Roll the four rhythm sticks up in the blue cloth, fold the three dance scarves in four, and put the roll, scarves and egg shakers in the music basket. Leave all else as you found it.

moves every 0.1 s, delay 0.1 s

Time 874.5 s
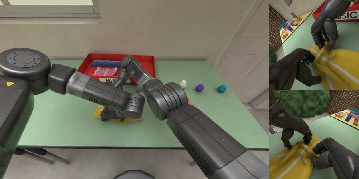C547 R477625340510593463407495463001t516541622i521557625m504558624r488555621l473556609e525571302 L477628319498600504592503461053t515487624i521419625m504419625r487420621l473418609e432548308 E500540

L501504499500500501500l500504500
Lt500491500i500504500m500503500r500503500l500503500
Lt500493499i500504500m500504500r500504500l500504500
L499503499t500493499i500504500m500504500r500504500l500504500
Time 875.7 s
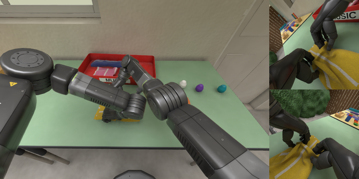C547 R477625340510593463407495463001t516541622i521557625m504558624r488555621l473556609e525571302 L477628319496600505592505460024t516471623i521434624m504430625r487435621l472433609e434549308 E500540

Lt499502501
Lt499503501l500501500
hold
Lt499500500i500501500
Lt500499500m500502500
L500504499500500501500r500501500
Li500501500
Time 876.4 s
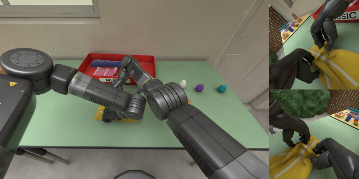C547 R477625340510593463407495463001t516541622i521557625m504558624r488555621l473556609e525571302 L477628319496600505592505460024t516471623i521433625m504431625r487435621l473434609e433549308 E500540

hold
L500504498500499501500l500501500
L500503498501499502500
hold
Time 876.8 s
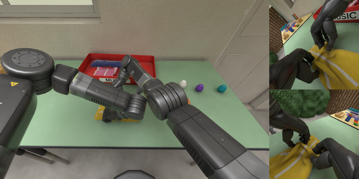C547 R477625340510593463407495463001t516541622i521557625m504558624r488555621l473556609e525571302 L477628319495600506592507461023t516471623i521434625m504432625r487436621l473434609e434549309 E500540

L500504499t499499500i500501500
Lm500501500
Lr500501500
hold
Lm500502500
Lt500497500i500501500
L500503499500500501500t500493499i500503500m500503500
Lt500492498i500504499m500503499l500501500e509488500
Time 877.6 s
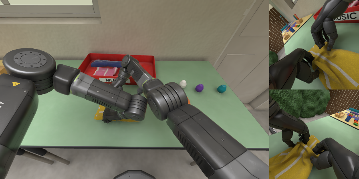C547 R477625340510593463407495463001t516541622i521557625m504558624r488555621l473556609e525571302 L478628319494600506592508461021t516469623i521435625m504432625r487437621l473435609e435549309 E500540

Lt500492498i500504499m500504499r500501500l500502500e518473498
Li500504499m500505499r500502500e524463496
Le520471496
Lt500497500l500501500
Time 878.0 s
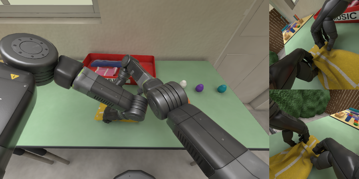C547 R477625340510593463407495463001t516541622i521557625m504558624r488555621l473556609e525570302 L477628319493600506592509461010t516462621i521439624m504436624r487439621l473436609e440540308 E500540

Lm500502500r500501500l500502500
Lt500497500i500502500m500502500r500501500
Lm500503500r500502500l500502500
Lt500497499i500502500
Lt500496499i500503500m500503500r500502500l500502500
L500502499t500495499m500504500
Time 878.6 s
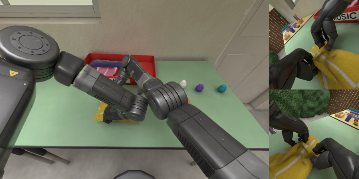C547 R477625340510593463407495463001t516541622i521557625m504558624r488555621l473556609e525570302 L477628319493600506592509461005t516460622i521442624m504438625r487442621l473440609e443536307 E500540

Li500503499
L500502499t500494498i500504499m500504499r500502500l500501500
Li500504499m500505499l500502500
L500502499500500500500t500494498
Li500504499r500501500
Lt500494498l500501500
Lt500493498r500501500
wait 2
Li499504499r500501500l500501500e498504501
L500501499m501504500e495507501
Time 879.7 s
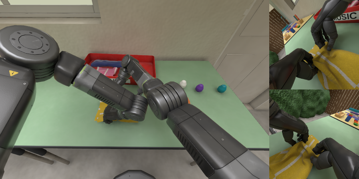C547 R477625340510593463407495463001t516541622i521557625m504558624r488555621l473556609e525570302 L477628319493600506592509461003t517459622i521443624m504440624r487445621l473443609e443536307 E500540

Re501504499 Li500505499m501503500e493509502
Lt500493498r500501500l500501500
L500500499i500506498m500502499
Lr500502500l500501500
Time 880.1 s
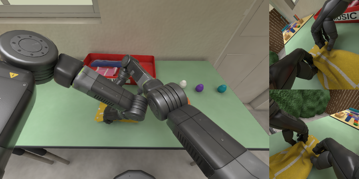C547 R477625340510593463407495463001t516541622i521557625m504558624r488555621l473556609e526572302 L477628319493600506592509461000t517459622i521443625m505443624r487446621l473444609e441539308 E500540

Lt500493497i499506498m500502499l500501500e498503500
hold
Lm500501500
R499500500501500501500 L500499499
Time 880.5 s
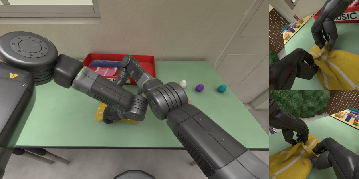C547 R477625340510593463407495463001t516541622i521557625m504558624r488555621l473556609e525571302 L477628319493600506592509461000t516458622i521443625m504445624r487447621l473445609e441539308 E500540

Re504513498 L500498499
R500500499502500501500 L500497499
L501496499
R501499498502501501500 L501495499
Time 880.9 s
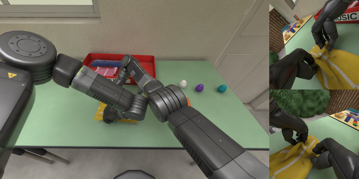C547 R477625340509593465407495463001t516541622i521557625m504558624r488555621l473556609e527575301 L477627319493600506592509461000t516457622i520443625m504445624r487447621l473445609e440539308 E500540

R501498498502502501500 L500494499501501499500
R501497498503503501500e511519496 L499493499502502499500
R502494499504503501500 L499491499504503498500
R502492499504503502500 L499490499505503497500
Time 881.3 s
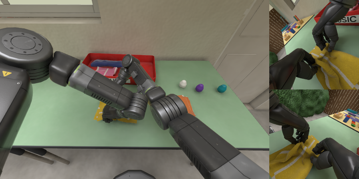C547 R477624340506595468406495466001t516541622i521557625m504558624r488555621l473556609e531586299 L477624319495600508591508460000t516457622i520443625m504446624r487447621l473445609e439536307 E500540

R502490499504503502500e511514498 L499489500505503497500
R502487499504503501500e512511500 L498487501504502497500
R503485499504503501500e511507501 L498487500504502498500
R503486499503503501500e509505501 L498487500504502498500
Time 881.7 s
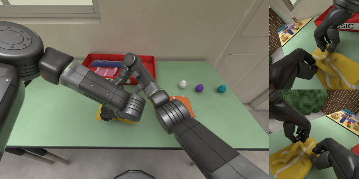C547 R477620340504596473405495469001t516541622i521557625m504558624r488555621l473556609e534590299 L477620320499599514590507457000t516457622i520443625m504446624r487447621l473445609e436533306 E500540

R502488499502502501500e508502501 L499489500503502498500
R501492499501502501500e507501502 L499492500502502499500i500506498
R501495500501501501500 L499496500
hold
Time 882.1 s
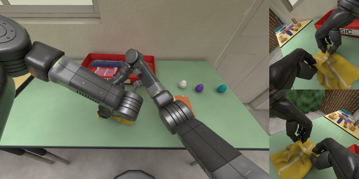C547 R478615340502597476404495472001t516541622i521557625m504558624r488555621l473556609e538591299 L476615320502598518589507455000t516457622i520443625m504446624r487447621l473445609e433530304 E500540

hold
hold
R500496500500501500500 L500496499500501499500
R501492501501502500500e505496503 L500492500501503499500
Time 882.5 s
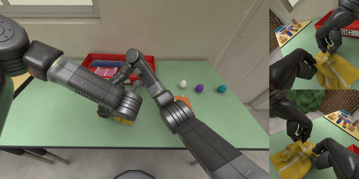C547 R478614341501597477404494473001t516541622i521557625m504558624r488555621l473556609e538591299 L476614320502598518589507454000t516457621i521444625m504446624r487447621l473445609e433529304 E500540

R502487503501504500500e509494505 L499488501501504498500
R503485503501505500500e512493506 L499486501501505498500
R503483503501506500500e513493506 L499484502501506498500
R504482503501506500500e515493506 L499482502502507498500
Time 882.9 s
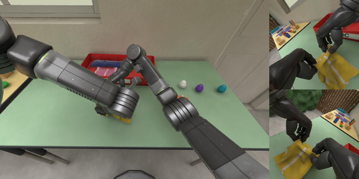C547 R479609342500598478403495478001t516541622i521557625m504558624r488555621l473556609e541589301 L476609321505598519586505449000t516457621i521444625m504446624r487447621l473445609e429526302 E500540

R505482502500509500500e518495505 L498482502501509499500
R506482501500511500500e521497504 L497482503501512500500
R507482500500513500500e523498503 L497482504500513500500
R508482500500514500500e525497503 L497481504500514500500
